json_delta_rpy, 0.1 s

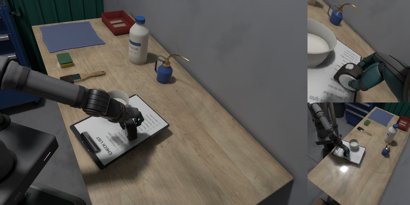R 456 246 118, -2 10 -100, 72 69 5, 27, tips 13 17 104, 18 56 105, 4 57 105. Camera 608 -216 717, -12 70 -70, 96 27 11

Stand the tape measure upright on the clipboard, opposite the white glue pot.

{"arm": {"position": {"x": 0.0, "y": 0.1, "z": -4.1}, "grip": 0.15}}
